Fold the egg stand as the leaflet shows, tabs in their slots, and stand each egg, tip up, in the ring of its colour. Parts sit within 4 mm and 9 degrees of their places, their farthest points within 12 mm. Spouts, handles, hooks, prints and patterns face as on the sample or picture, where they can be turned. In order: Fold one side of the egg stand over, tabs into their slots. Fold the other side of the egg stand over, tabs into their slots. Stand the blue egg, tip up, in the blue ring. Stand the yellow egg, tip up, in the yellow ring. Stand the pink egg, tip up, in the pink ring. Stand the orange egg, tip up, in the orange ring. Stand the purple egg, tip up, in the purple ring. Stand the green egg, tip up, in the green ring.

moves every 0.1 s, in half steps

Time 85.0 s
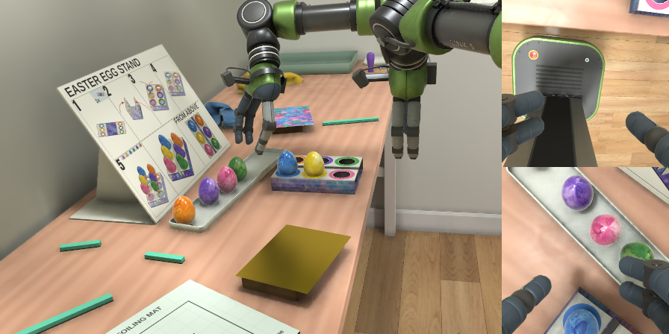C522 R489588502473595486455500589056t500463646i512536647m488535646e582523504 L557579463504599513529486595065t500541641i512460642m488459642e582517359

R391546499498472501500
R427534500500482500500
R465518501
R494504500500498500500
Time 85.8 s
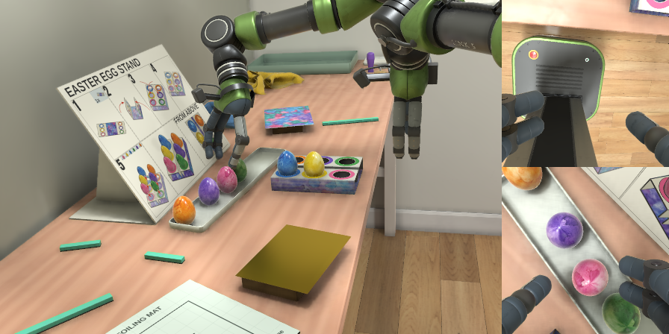C522 R477594502475595482443500582056t500463646i512536647m488535646e561515508 L558579463504599513529486595065t500541641i512460642m488459642e582517359

R509528508500476500500
R508536504500486500500
R505540503500494500500
R504540501t500505500i500496500m500496501
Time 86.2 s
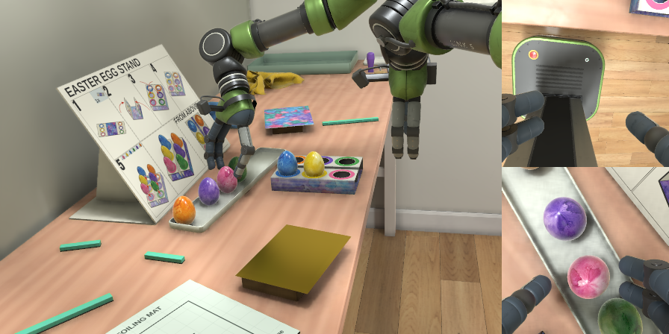C522 R477600503476595480436500576056t500463646i512536647m488535646e557512510 L557579463504599513529486595065t500541641i512460642m488459642e582517359

R502536499t500512500i500488500m500488501
R502532499t500512500i500488500m500488500
R500520500t500504499i500497499m500497499
R502510499t500508498i500494499m500494499
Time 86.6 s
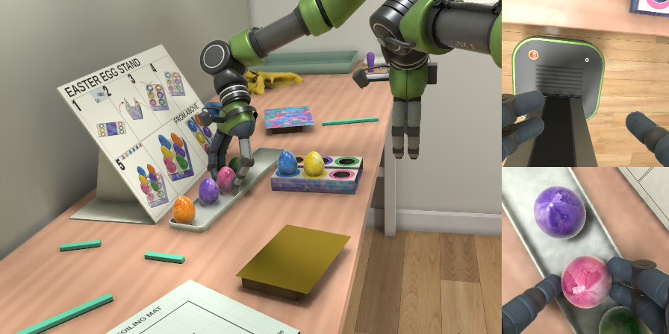C522 R477605503476595480436500576037t500472646i512527646m488527647e553509511 L557579463504599513529486595065t500541641i512460642m488459642e582517359

Rt500510497i500493498m500493498
Ri500492499
hold
Rt500508498
hold
R502494499
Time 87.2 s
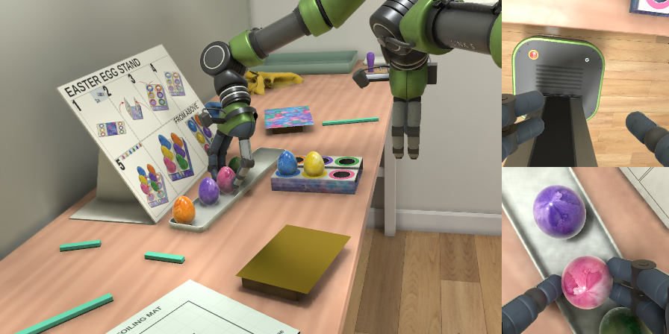C522 R477605503476595480436500576034t500474645i512526647m488525646e552509511 L557579463504599513529486595065t500541641i512460642m488459642e582517359

R502468499
R502438499
R506414500
R516410499500504500500
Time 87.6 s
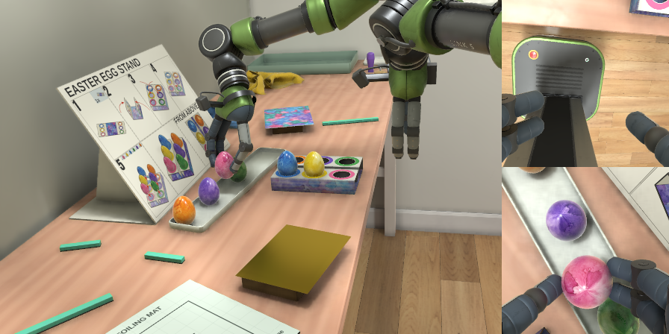C522 R478595503476595480436500576034t500474645i512526647m488525646e558513509 L557579463504599513529486595065t500541641i512460642m488459642e582517359

R543420497500516500500
R573434492500528500500
R598452490500538500500
R610464488498542501500
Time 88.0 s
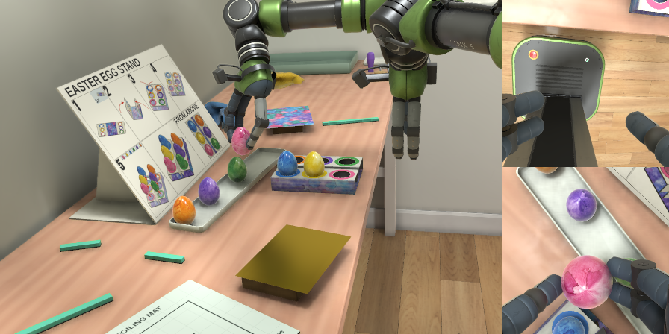C522 R490584502473595485449499586034t500474645i512526647m488525646e576521506 L557579463504599513529486595065t500541641i512460642m488459642e582517359

R614476489498544501500
R614486489500544500500
R612494490500544500500
R610500488500542500500
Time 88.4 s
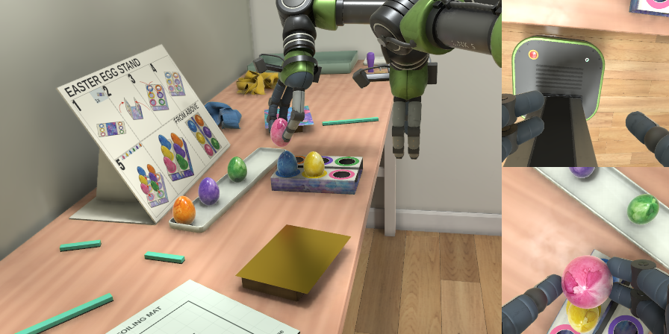C522 R509582500470595492474500596034t500474645i512526647m488525646e601525499 L557579463504599513529486595065t500541641i512460642m488459642e582517359

R610506488498542501500
R611512488500542500500
R612520490500544500500i500492497m500493498
R606524489500540500500
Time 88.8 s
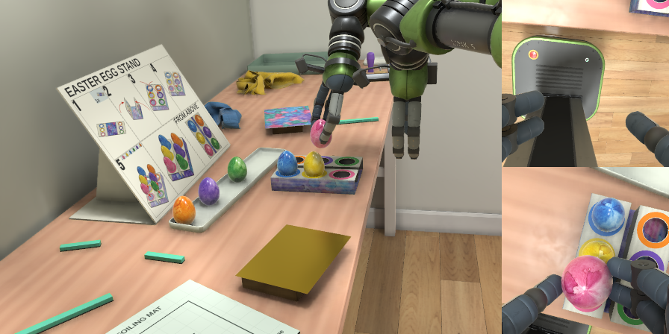C522 R528584498469595500499500600034t500474645i512525646m488525646e625522493 L557579463504599513529486595065t500541641i512460642m488459642e582517359

R573518493500528500500
R537510497500514500500
hold
hold
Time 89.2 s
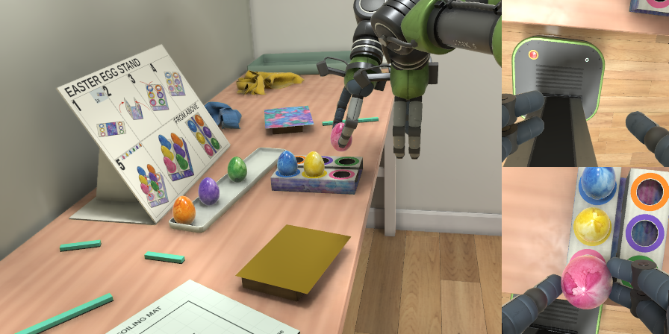C522 R535586498469595503508500600034t500474645i512525646m488525646e635519489 L558579463504599513529486595065t500541641i512460642m488459642e582517359

hold
hold
hold
R502526499
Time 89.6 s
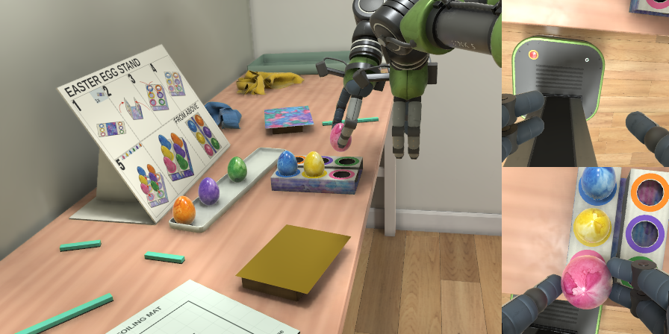C522 R535586498469595503508500600034t500474645i512525646m488525646e635519489 L557579463504599513529486595065t500541641i512460642m488459642e582517359

R501552497
R499568498
R499564498
R500548500
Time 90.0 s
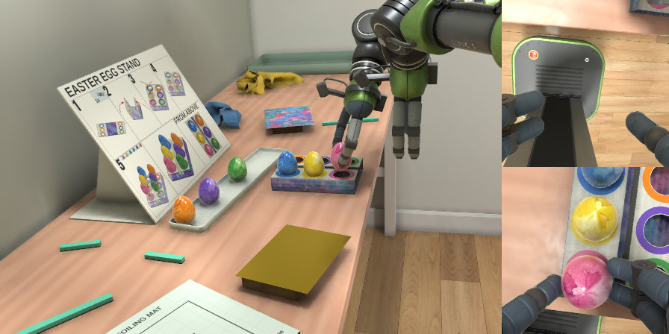C522 R535597498469595503508500600034t500474645i512525646m488525646e633520490 L557579463504599513529486595065t500541641i512460642m488459642e582517359

R502534499
R503520501
R500514500t500506499i500494499m500495499
R500508500t500502500i500498500m500498500
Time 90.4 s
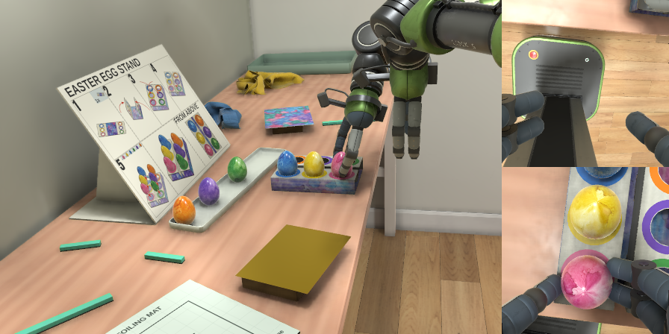C522 R535601498469595503508500600035t500474645i512526646m488525646e632520490 L558579463504599513529486595065t500541641i512460642m488459642e582517359

Rt500499500i500501500m500501500
Rt500498500i500502500m500502500
Rt500497500i500503500m500504500
Rt500496500i500504500m500504500
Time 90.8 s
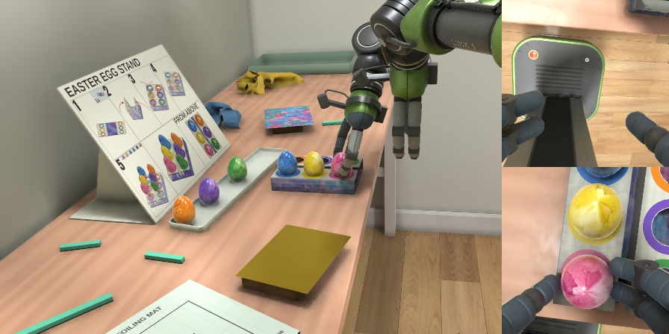C522 R535602498469595503508500600040t500471645i512528646m488528646e632520490 L557579463504599513529486595065t500541641i512460642m488459642e582517359

Ri500504500m500504500
Rt500497500i500502500m500503500
Rt500498500i500501500
Ri500501500
Rt500499500m500501500
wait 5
R501500502
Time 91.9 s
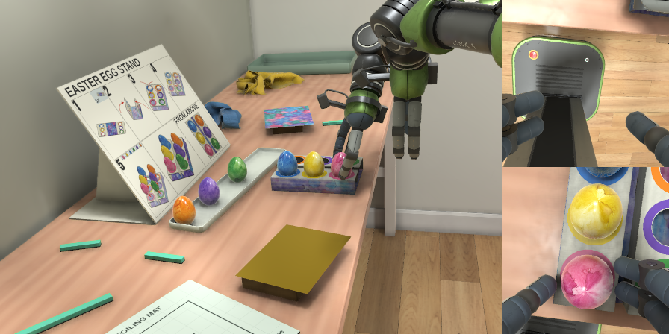C522 R535601498469595503508500600047t500467645i512532646m488532646e632520490 L557579463504599513529486595065t500541641i512460642m488459642e582517359

hold
hold
hold
R500470500
R497440499t500495500i500504500m500504500
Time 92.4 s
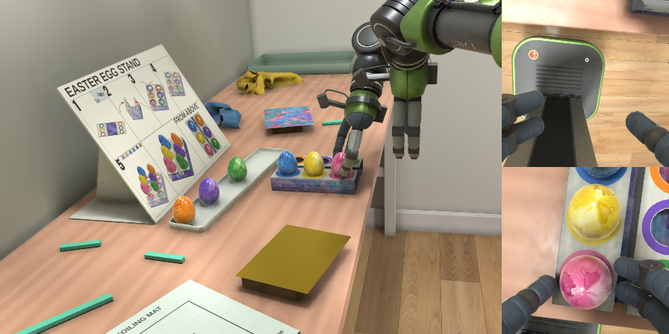C522 R535601498469595503508500600047t500467645i512532646m488532646e632520490 L557579463504599513529486595065t500541641i512460642m488459642e582517359

R490418495
R475418489500502500500t500496500
R442436476
R409458466500504500500
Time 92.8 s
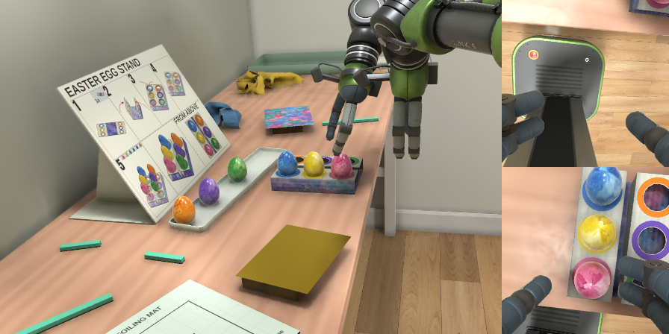C522 R531587496469595503509500600055t500463645i512535646m488535646e632520492 L558579463504599513529486595065t500541641i512460642m488459642e582517359

R386476457500506500500
R378488453500506500500
R375494451498506501500
R377498451498506501500
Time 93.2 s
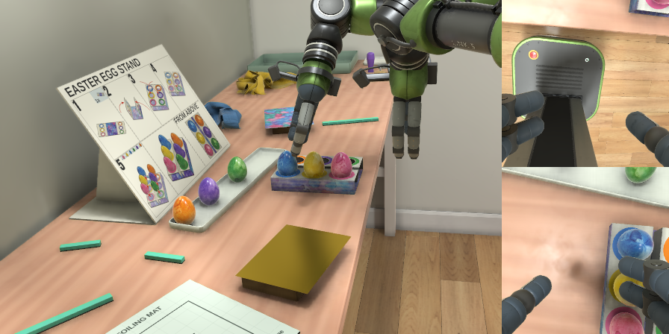C522 R510584488470595504512499599055t500463645i512535646m488535646e615524498 L557579463504599513529486595065t500541641i512460642m488459642e582517359

R378502453498506501500
R380506452500506500500
R380512454501506502500
R380516454501506502500
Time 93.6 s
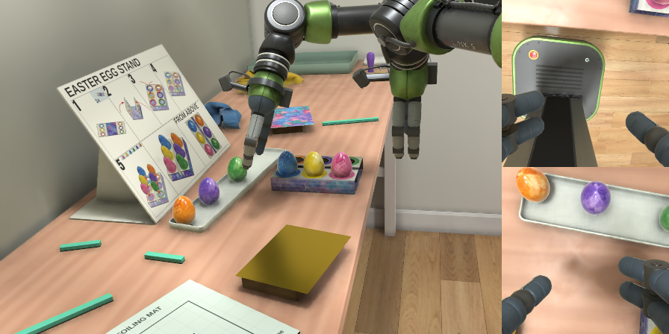C522 R489586480470595506516499599055t500463645i512535646m488535646e594525498 L557579463504599513529486595065t500541641i512460642m488459642e582517359

R382522453499506503500
R382526453498506501500
R384530453
R392530457498504501500
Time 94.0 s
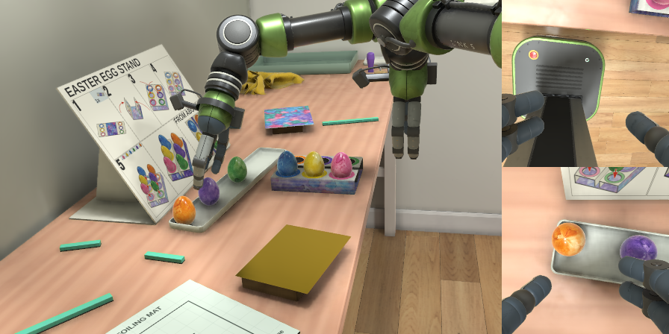C522 R467590472470595506520500598055t500463645i512535646m488535646e572520495 L557579463504599513529486595065t500541641i512460642m488459642e582517359

R425520469501504502500
hold
hold
hold
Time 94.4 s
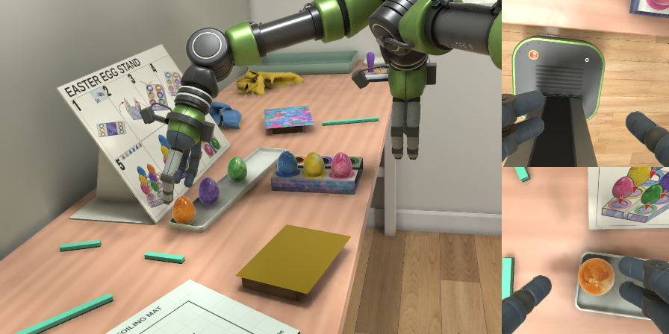C522 R457593468470595507522499598055t500463645i512535646m488535646e560514493 L557579463504599513529486595065t500541641i512460642m488459642e582517359

hold
hold
hold
R504522507
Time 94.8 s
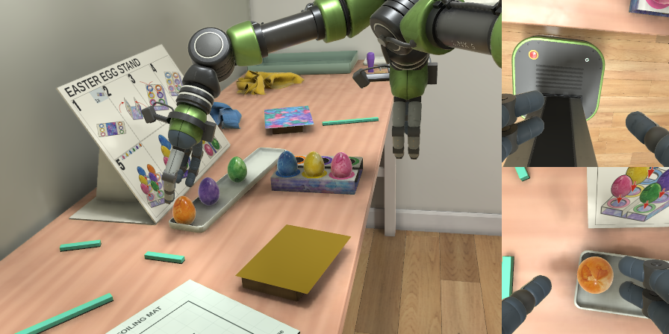C522 R458593468470595507521500598055t500463645i512535646m488535646e560515493 L557579463504599513529486595065t500541641i512460642m488459642e582517359

R508544512
R511554513
R507548510498500501500t500504500i500496500m500496500
R504540505t500512500i500489500m500488500
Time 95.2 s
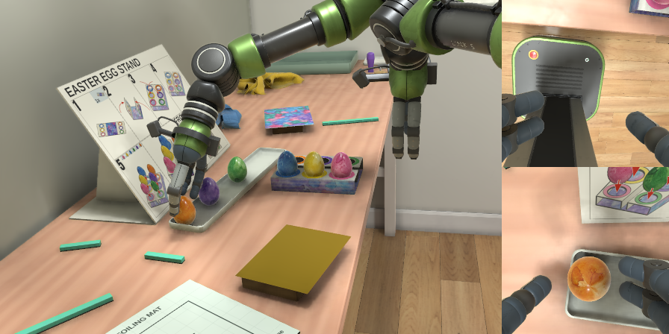C522 R459601470470595507521500598055t500463645i512535646m488535646e558513493 L557579463504599513529486595065t500541641i512460642m488459642e582517359

R503534501t500512500i500488500
R502522499t500502500i500499500m500499500
Rt500505498i500496499m500496499
Rt500507498i500495499m500494499
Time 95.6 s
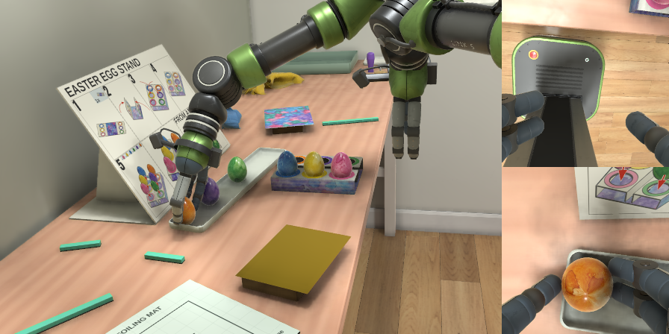C522 R459606470470595506521500598039t500472645i512527646m488528646e555512493 L557579463504599513529486595065t500541641i512460642m488459642e582517359

hold
Rm500494499
R503498501t500507499i500495499m500493499
Rt500505499i500496499m500495499
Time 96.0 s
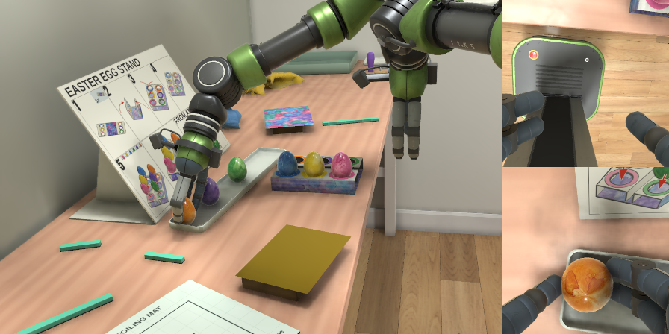C522 R459606470470595506521500598034t500474645i512525646m488526647e555512493 L557579463504599513529486595065t500541641i512460642m488459642e582517359

hold
hold
R504498501
hold
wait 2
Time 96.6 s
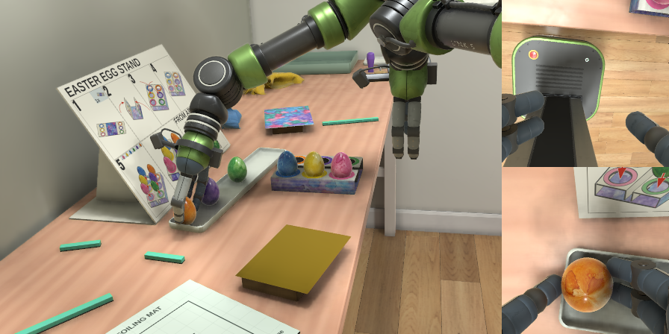C522 R459606470470595506521500598035t500474645i512525646m488526647e556512493 L557579463504599513529486595065t500541641i512460642m488459642e582517359

R503466501
R503434501
R506410506500498500500
R514408512
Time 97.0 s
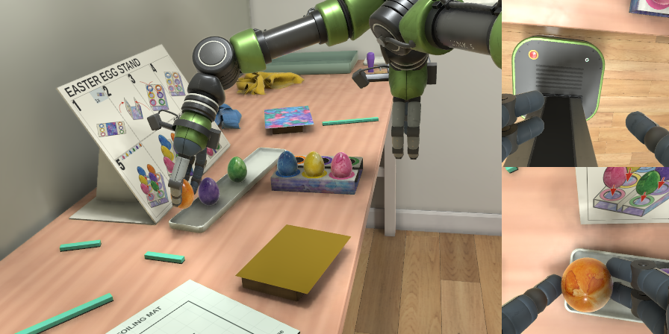C522 R460595471470595506521501598035t500474645i512525646m488526647e561515494 L557579463504599513529486595065t500541641i512460642m488459642e582517359

R536422535500496500500t500506498i500495499m500494498
R557438555500492500500t500507498m500493498
R578456574500490500500i500494499
R587468582500488500500
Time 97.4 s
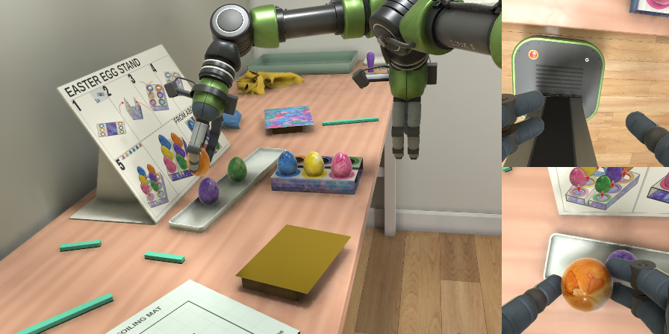C522 R469585480469595504516501599034t500474645i512525646m488526646e573520497 L557579463504599513529486595065t500541641i512460642m488459642e582517359

R590478587500488500500
R590484587500488500500
R590490587502488499500
R590496585502488499500
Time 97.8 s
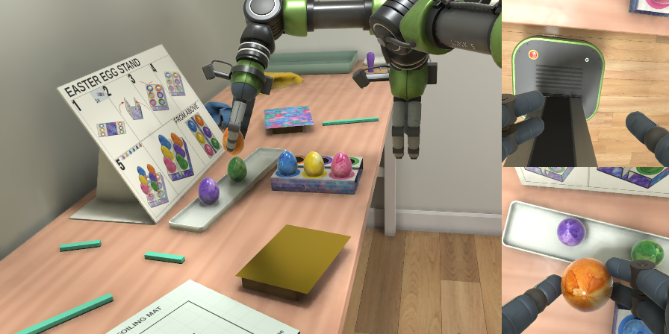C522 R485582495469595502509501600034t500474645i512525646m488526646e588524501 L557579463504599513529486595065t500541641i512460642m488459642e582517359

R588500585502488499500
R588506585499488498500
R590510585499488498500
R590514585500488500500
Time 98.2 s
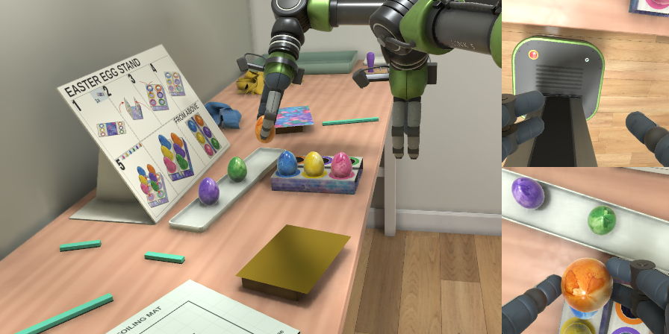C522 R500583510469595499501501600034t500474645i512525646m488526646e598525500 L557579463504599513529486595065t500541641i512460642m488459642e582517359

R590520585502488499500
R584522578502488499500
R557516555
R529510526
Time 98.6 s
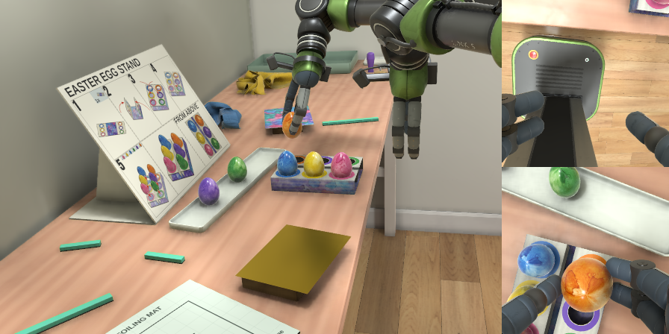C522 R513586522468595498495501600034t500474645i512525646m488526646e604525499 L557579463504599513529486595065t500541641i512460642m488459642e582517359

hold
Rt500504499i500497499m500496499
hold
hold
hold
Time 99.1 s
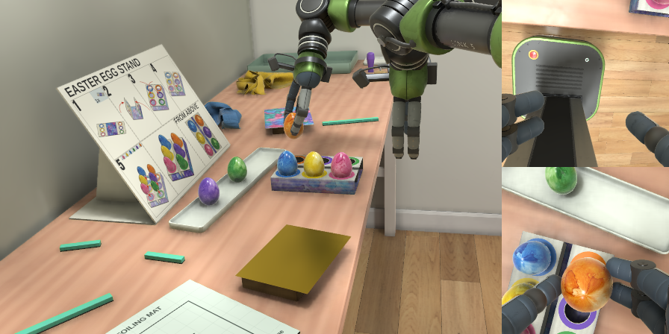C522 R513587523469595498495500600035t500474645i512525646m488526646e604525498 L557579463504599513529486595065t500541641i512460642m488459642e582517359

hold
R500498500
hold
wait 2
R502526499
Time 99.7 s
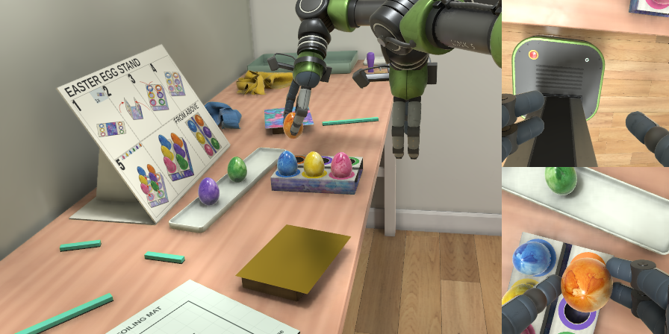C522 R513587523469595498495500600035t500474645i512525646m488526646e604525499 L557579463504599513529486595065t500541641i512460642m488459642e582517359

R501550497
R503568497
R504564499
R504550499t500506499i500495499m500494499
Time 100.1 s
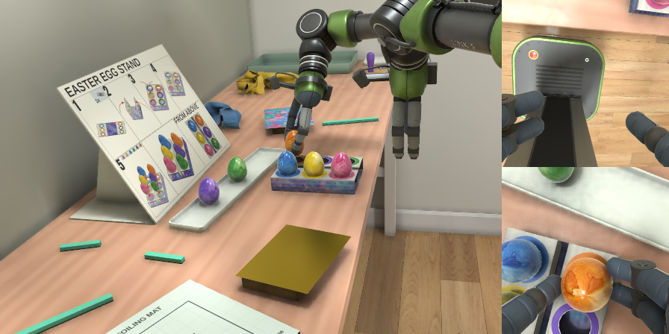C522 R513598522469595498495501600035t500474645i512525646m488526646e603525499 L557579463504599513529486595065t500541641i512460642m488459642e582517359

R502532499t500507499
R502520499t500505499i500496499m500495499
R502512499t500503499i500497499m500497499
R502508499t500501500i500499500m500499500
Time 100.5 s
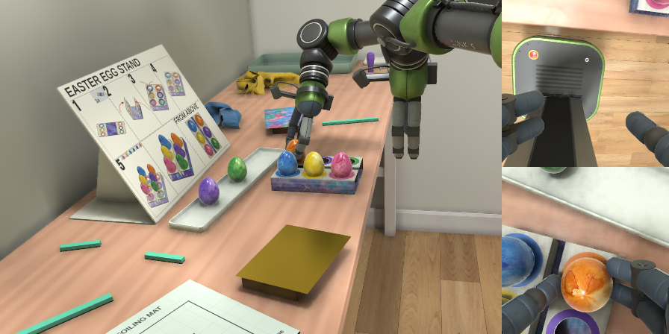C522 R513601522469595498495500600035t500474645i512525646m488526646e602525500 L557579463504599513529486595065t500541641i512460642m488459642e582517359

Rt500499500i500501500m500501500
Rt500498500i500502500m500502500
Rt500497500i500504500m500503500
Rt500496500i500504500m500504500
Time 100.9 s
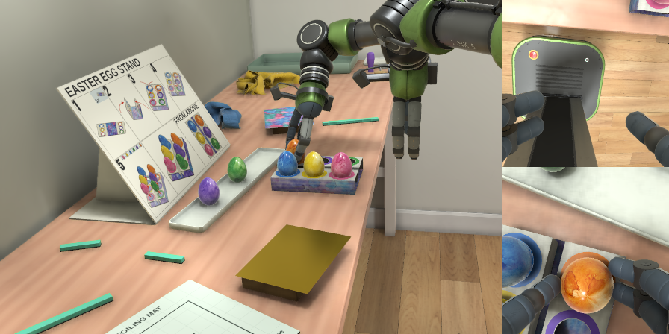C522 R513602522469595498495500600040t500471645i512528646m488528647e602525500 L557579463504599513529486595065t500541641i512460642m488459642e582517359

R500498500i500504500m500504500
Rt500497500
Ri500502500
Rt500498500
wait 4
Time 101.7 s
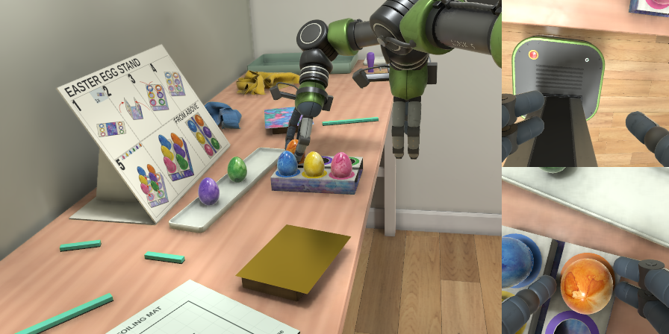C522 R513602522469595498495500600047t500467645i512531646m488532647e602525500 L557579463504599513529486595065t500541641i512460642m488459642e582517359

R502470499
R501442497t500496500i500505500m500504500
R496420495
R488418487m500504500
